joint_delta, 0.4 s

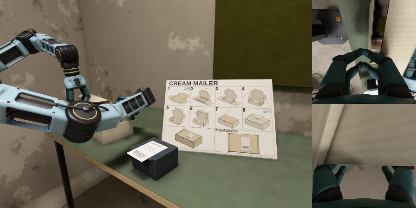R joints 59 26 -50 58 -64 73 69, 593 -55 116, 0 91 -42, -54 36 76, 92, tips 18 -55 131, 19 53 131, -19 53 131, -19 -53 131. L joints 123 10 -108 101 115 -73 -98, 399 -33 177, 10 0 -99, 99 0 10, 0, tips 18 2 129, 19 -7 130, -19 -7 131, -19 2 128. Torso joints 614. Base. Camera 149 -837 374, 63 74 -26, 75 -66 -4

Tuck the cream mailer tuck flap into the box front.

R495506499514499495506496t501504501i500499500m500500500r500500500 L513484455526397563558500t500479486i500537473m500537472r500472477 B500500500
